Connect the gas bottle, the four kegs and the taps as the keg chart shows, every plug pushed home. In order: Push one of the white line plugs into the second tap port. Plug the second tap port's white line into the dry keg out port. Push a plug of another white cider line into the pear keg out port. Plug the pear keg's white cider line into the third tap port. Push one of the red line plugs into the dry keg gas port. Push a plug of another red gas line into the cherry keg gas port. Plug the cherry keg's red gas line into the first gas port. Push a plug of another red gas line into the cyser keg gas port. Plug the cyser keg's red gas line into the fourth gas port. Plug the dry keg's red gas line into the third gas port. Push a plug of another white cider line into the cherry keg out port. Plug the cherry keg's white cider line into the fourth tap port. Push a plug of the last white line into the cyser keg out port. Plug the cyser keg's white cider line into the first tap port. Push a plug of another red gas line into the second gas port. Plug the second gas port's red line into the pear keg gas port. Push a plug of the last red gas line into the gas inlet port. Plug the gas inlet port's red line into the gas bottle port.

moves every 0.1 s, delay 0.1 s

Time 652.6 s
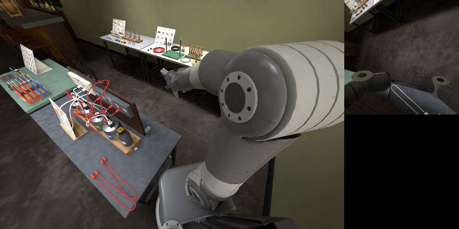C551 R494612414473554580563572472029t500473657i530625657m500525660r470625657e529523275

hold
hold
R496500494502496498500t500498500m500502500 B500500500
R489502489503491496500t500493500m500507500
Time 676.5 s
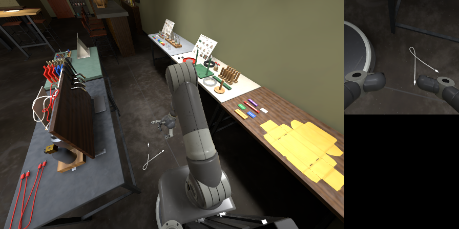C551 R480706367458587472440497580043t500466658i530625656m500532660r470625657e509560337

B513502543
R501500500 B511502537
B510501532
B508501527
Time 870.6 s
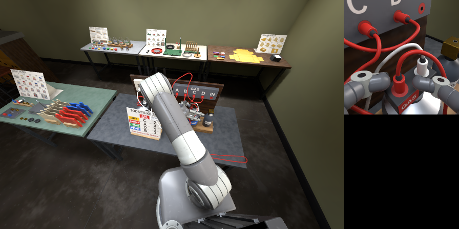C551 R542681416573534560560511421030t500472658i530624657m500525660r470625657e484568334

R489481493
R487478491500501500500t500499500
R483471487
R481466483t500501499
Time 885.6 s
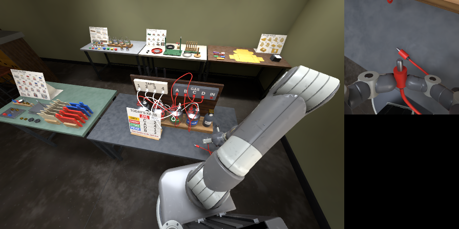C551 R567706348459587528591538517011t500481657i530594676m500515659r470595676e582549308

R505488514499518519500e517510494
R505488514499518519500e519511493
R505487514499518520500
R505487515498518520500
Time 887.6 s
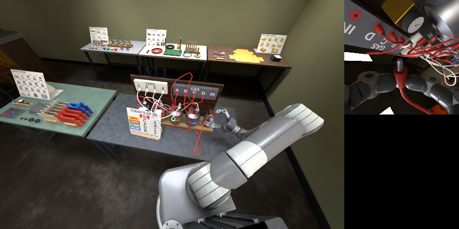C551 R580671392430490571439561449011t500481657i530594676m500515659r470595676e610587310

R504489521491496524500
R504489521490495523500
R503490521487495521500
R502492520484495519500
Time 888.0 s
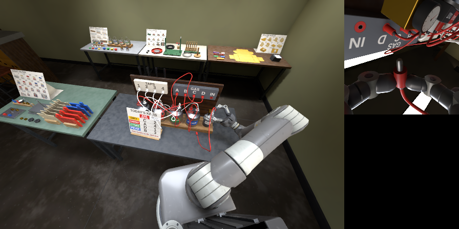C551 R582666401431476568428527436011t500481657i530594676m500515659r470595676e609593317

R502494519484495517500
R500498516485495515500
R499502512488497512500
R498504508492498507500
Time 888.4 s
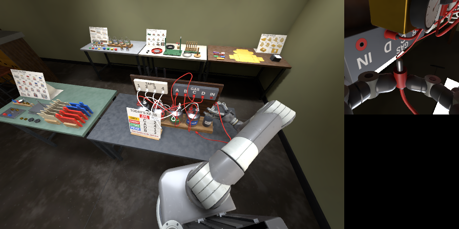C551 R582665407431476568430498428011t500481657i530594676m500515659r470595676e605594323

R498503504496499503500
Rt500512494m500479488r500499500
R500500499500501500500t500508496i500498501m500484492r500497501
Rt500505498i500497501m500489495
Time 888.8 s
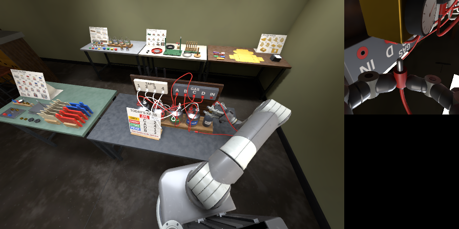C551 R582666409431476569431490428011t500481657i530594676m500515659r470594676e603595325

Ri500499501r500499501
Rr500501500
Ri500501499
hold
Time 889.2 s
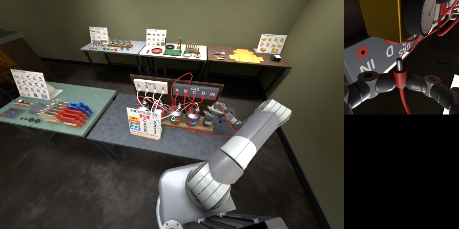C551 R582666409432476569431491428012t500480658i530593677m500515660r470593677e603595325

hold
hold
hold
hold
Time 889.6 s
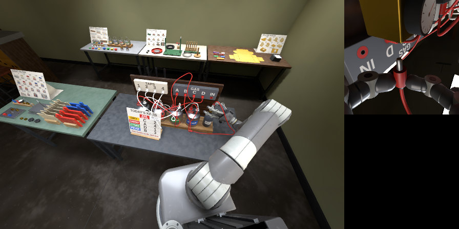C551 R582666409432476569431491428012t500480658i530593676m500515660r470593677e603595325

hold
hold
hold
hold
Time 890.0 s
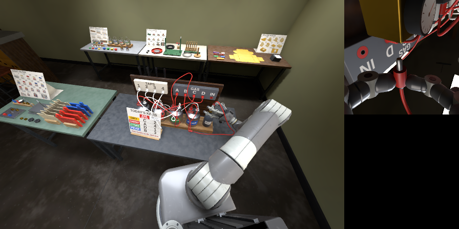C551 R582666409432476569431491428012t500480658i530593676m500515660r470593677e603595325

hold
hold
hold
hold
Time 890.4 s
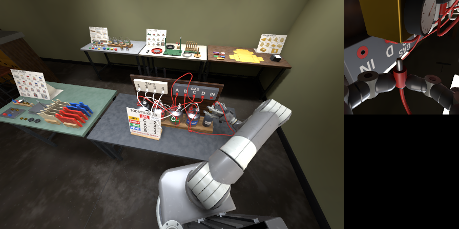C551 R582666409432476569431491428012t500480658i530593676m500515660r470593677e603595325

hold
hold
hold
hold
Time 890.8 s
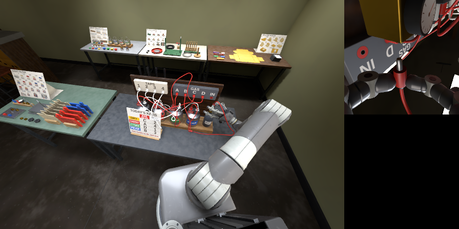C551 R582666409432476569431491428012t500480658i530593676m500515660r470593677e603595325

hold
hold
hold
hold
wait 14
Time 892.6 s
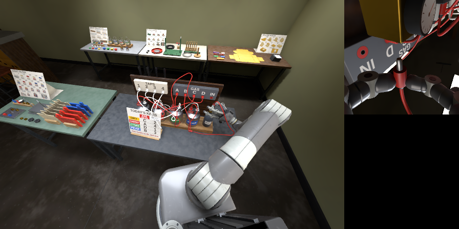C551 R582666409432476569431491428012t500480658i530593676m500515660r470593677e603595325

hold
hold
hold
hold
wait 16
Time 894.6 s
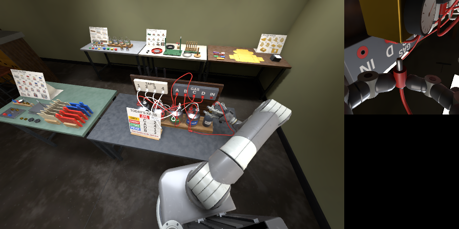C551 R582666409432476569431491428012t500480658i530593676m500515660r470593677e603595325

hold
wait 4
R500506500499500499500
R501513500497500498500t500507496i500501500r500501499
R501516501
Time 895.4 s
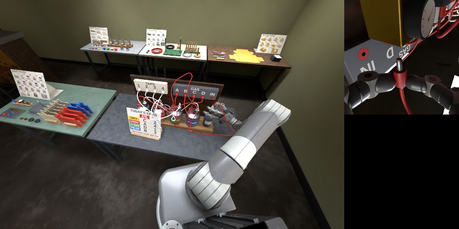C551 R582669409431478569431490428012t500480658i530594676m500515660r470593677e603596326

R500514501498500499500
R500510500
R500507499
R500506499
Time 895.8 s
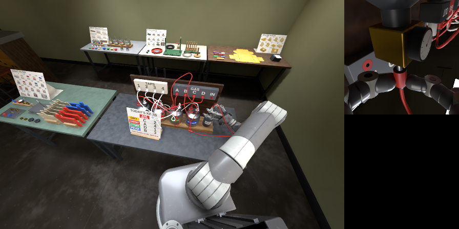C551 R582674409431480570431490429012t500480658i530594676m500515660r470594676e603599327

R500505500
R500505500
R499505500
R500505500
